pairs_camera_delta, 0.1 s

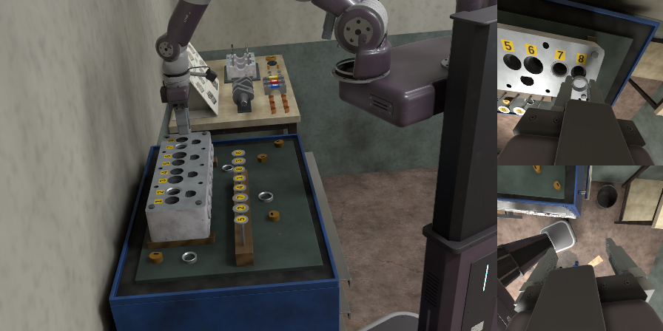R 250 -367 1564, -17 90 41, -30 -44 84, 94. L -171 -103 1432, 8 87 49, -3 -49 87, 31. Base. Camera 736, -8 -87 -48

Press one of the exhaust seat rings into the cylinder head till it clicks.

R: position x=+0 y=+0 z=+0 | L: position x=-10 y=+14 z=+2 rotation rx=-0.2 ry=-0.2 rz=+0.4 grip=-10 | base forward=+0 left=+0 turn_left=+0.0
